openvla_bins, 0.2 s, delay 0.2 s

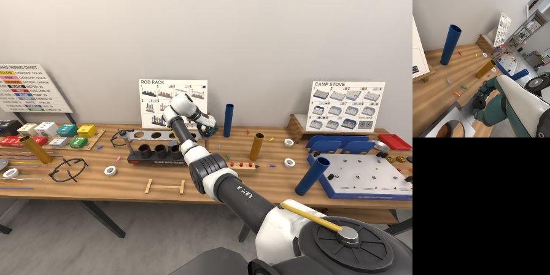R 2 -21 786, 0 74 68, 96 -19 20, 26, tips 14 25 124, 24 66 126, 6 67 125, -10 42 56, -22 42 51. Base. Head -28 42. Camera 763, 0 -74 -67

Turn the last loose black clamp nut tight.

128 128 128 128 96 99 66 127 120 130 129 134 130 128 132 130 128 127 128 128 128 128 128 128 128 128 128
